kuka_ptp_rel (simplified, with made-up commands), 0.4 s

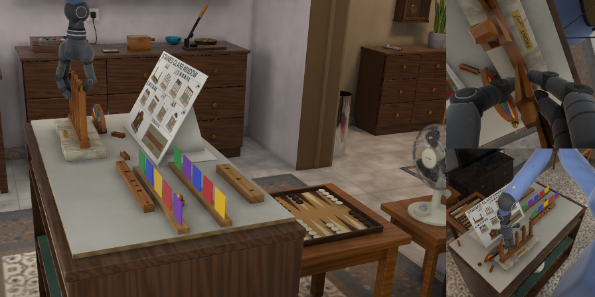R joints 115 15 -113 121 -63 15 44, 565 48 160, -6 1 -100, -87 48 6, 6, tips 0 -16 177, 15 18 178, -15 9 177. Torso joints 686. Base. Camera 349 -1748 610, 36 87 -34, 93 -37 4

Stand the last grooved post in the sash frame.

GRIP(15.3)
SET_thumb({thumb_x 0.0, thumb_y -7.8, thumb_z 1.0})
SET_index({index_x 0.0, index_y 7.1, index_z 0.8})
SET_middle({middle_x 0.0, middle_y 5.1, middle_z 0.7})
